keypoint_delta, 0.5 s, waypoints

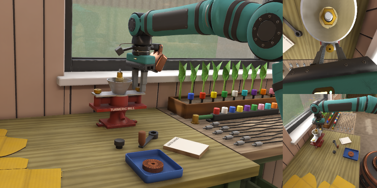R 6 238 1115, 0 100 0, -64 0 77, 35. Camera 372, 2 23 97, 100 -7 0

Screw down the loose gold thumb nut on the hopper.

R501500500513500565483500435
